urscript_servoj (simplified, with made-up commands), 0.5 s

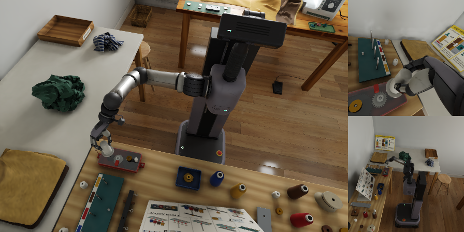R joints 121 104 83 102 -108 -73 59, 430 -503 920, 34 25 -91, 60 -80 0, 26, tips 13 19 104, 20 57 105, 5 58 106, -8 36 47. Torso joints 610. Base. Camera 761 -202 1728, -55 -3 -83, -14 99 6
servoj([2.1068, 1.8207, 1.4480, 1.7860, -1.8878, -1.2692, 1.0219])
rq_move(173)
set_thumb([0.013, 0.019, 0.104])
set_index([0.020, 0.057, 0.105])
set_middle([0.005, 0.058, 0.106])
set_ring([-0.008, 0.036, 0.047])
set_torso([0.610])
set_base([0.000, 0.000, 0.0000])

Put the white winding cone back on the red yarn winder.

servoj([2.0816, 1.8556, 1.3949, 1.8102, -1.9074, -1.1931, 1.0365])
rq_move(220)
set_thumb([0.014, 0.033, 0.101])
set_index([0.019, 0.050, 0.103])
set_middle([0.005, 0.051, 0.103])
